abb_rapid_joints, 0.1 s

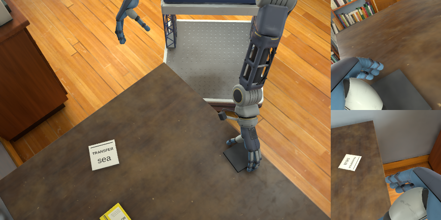R joints 27 2 -3 146 128 11 -54, 564 -272 1045, 61 44 -66, 19 -89 -42, 81, tips 13 -10 103, 18 89 104, 3 90 105, -11 90 102. L joints 3 65 11 89 29 -27 10, 868 89 797, 33 -33 -88, -80 -60 -7, 81, tips 13 18 99, 18 -96 100, 3 -97 101, -11 -98 98. Torso joints 559. Camera 1294 -37 1911, -46 -11 -88, -9 99 -8
T_ROB_R: MoveAbsJ [27.3,2.1,-2.6,146.0,127.8,10.6,-54.2], vmax, fine, tool0;
T_ROB_R: g_MoveTo 80.6;
T_ROB_R: Set_thumb [12.5,-10.3,103.3];
T_ROB_R: Set_index [17.8,89.0,104.3];
T_ROB_R: Set_middle [3.3,89.6,105.3];
T_ROB_R: Set_ring [-10.6,89.9,102.2];
T_ROB_L: MoveAbsJ [3.2,65.1,10.6,89.5,28.8,-26.8,10.3], vmax, fine, tool0;
T_ROB_L: g_MoveTo 80.6;
T_ROB_L: Set_thumb [12.6,18.1,99.4];
T_ROB_L: Set_index [17.7,-96.4,100.2];
T_ROB_L: Set_middle [3.3,-97.4,101.2];
T_ROB_L: Set_ring [-10.6,-97.6,97.7];
Set_torso [559.1];

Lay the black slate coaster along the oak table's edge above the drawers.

T_ROB_L: MoveAbsJ [3.3,65.8,10.7,89.0,28.6,-27.1,10.5], vmax, fine, tool0;
T_ROB_L: Set_thumb [12.6,17.9,98.8];
T_ROB_L: Set_index [17.6,-96.8,100.6];
T_ROB_L: Set_middle [3.3,-97.5,101.2];
T_ROB_L: Set_ring [-10.7,-97.5,98.3];
